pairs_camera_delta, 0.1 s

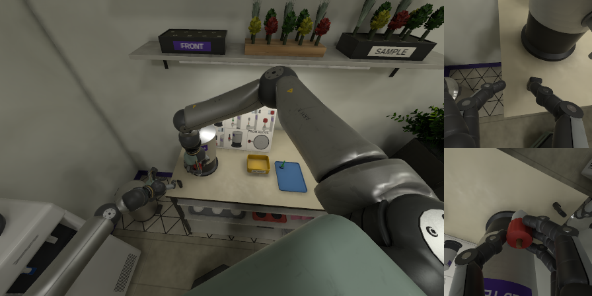R -116 88 755, 0 55 84, -92 32 -21, 33, tips 0 -23 145, 23 15 145, 0 27 147, -23 17 145. L -271 165 787, 20 -10 97, 97 18 -19, 36, tips 0 27 145, 23 -103 129, 0 -26 146, -23 -102 129. Base. Head -25 47. Camera 783, 0 -68 -73

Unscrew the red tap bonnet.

R: position x=-1 y=-2 z=+0 rotation rx=+0.0 ry=-14.8 rz=-23.3 grip=-15 thumb thumb_x=+0 thumb_y=+13 thumb_z=-4 index index_x=+0 index_y=-1 index_z=+0 middle middle_x=+0 middle_y=-12 middle_z=-2 ring ring_x=+0 ring_y=-1 ring_z=+0 | L: position x=+0 y=+0 z=+0 grip=+1 thumb thumb_x=+0 thumb_y=+0 thumb_z=+0 index index_x=+0 index_y=+0 index_z=+0 middle middle_x=+0 middle_y=+0 middle_z=+0 ring ring_x=+0 ring_y=-1 ring_z=-1 | base forward=+0 left=+0 turn_left=+0.0
